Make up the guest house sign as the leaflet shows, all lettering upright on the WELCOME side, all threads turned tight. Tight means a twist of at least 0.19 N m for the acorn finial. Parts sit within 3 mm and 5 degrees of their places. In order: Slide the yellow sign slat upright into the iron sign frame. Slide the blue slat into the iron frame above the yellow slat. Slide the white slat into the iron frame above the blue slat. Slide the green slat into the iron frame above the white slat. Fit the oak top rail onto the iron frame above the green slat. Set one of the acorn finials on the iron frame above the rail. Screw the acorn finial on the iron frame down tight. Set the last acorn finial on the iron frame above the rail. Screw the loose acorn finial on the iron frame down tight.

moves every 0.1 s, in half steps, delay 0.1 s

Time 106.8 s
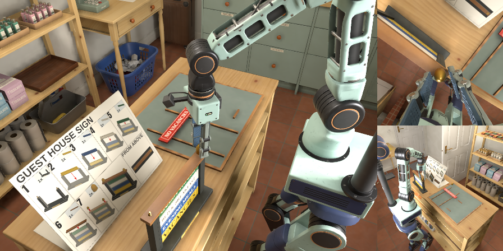C541 R505659412500600500463500593038e583549424

R500502500500446500500
R500502500500410500500
R500502500500396500500
R500500500500392500500
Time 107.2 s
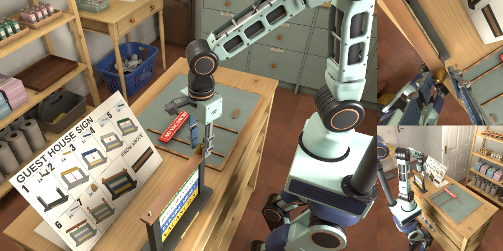C541 R505660412500600500419500559038e582549424

R500500500500392500500
R500500500500392500500
R500500500500392500500
R500500500498392499500
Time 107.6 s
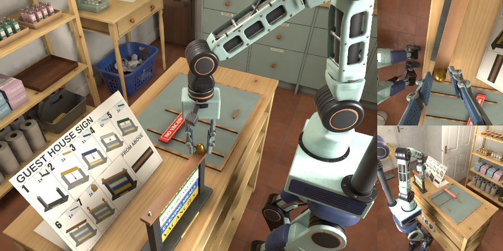C541 R505660412500600500401500483038e582549425

R500500500498390499500
R500500500500392500500
R500500500499394502500
R500500500499392502500
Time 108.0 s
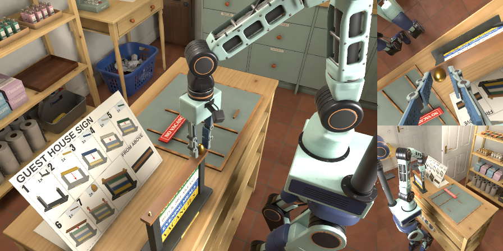C541 R505660412500600500445500417038e582549425

R500500500500392500500
R500500500500392500500
R500500500500394500500
R500498500500392500500
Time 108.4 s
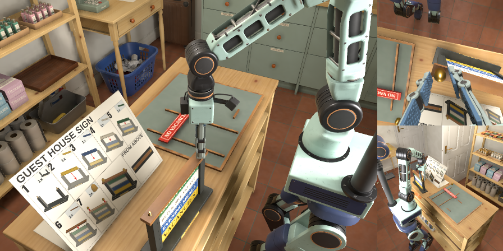C541 R505660412500600500522500402038e582549426

R500500500500392500500
R500500500500392500500
R500500500500394500500
R500500500499392502500
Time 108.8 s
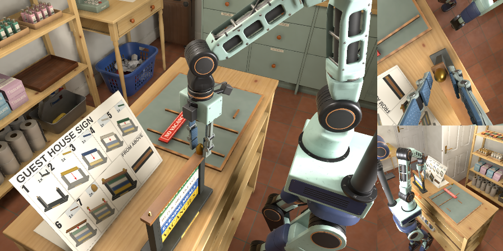C541 R505660412500600500586500448038e581549427

R500500500499392502500
R500500500500392500500
R500500500500392500500
R500500500500406500500
